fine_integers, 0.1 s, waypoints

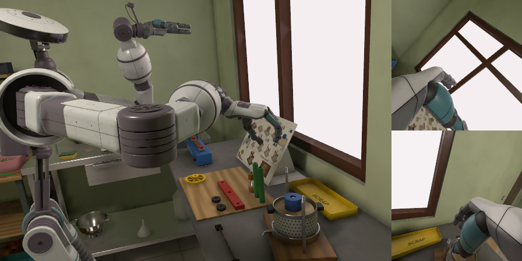R 692 -392 311, 40 -7 -91, 54 -79 30, 39, tips 21 28 153, 33 88 155, 9 88 154. L 610 95 721, 71 -68 -17, -69 -72 3, 119, tips 21 14 152, 30 -130 154, 6 -130 154. Base. Camera 109 -1245 631, 35 90 -26, 92 -38 -11
69238,-39189,31057,27441,9144,5399,3916,2115,2828,15320,3337,8785,15463,920,8782,15438,61016,9457,72055,19427,-7548,16165,11900,2138,1352,15193,2992,-12960,15360,579,-13011,15448,0,0,0

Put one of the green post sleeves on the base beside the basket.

69528,-37656,31244,27169,10360,4944,4067,2111,2933,15314,3337,8706,15462,874,8915,15438,61017,9471,72045,19426,-7550,16162,11900,2133,1348,15195,2992,-12954,15362,579,-13005,15449,-78,22,2
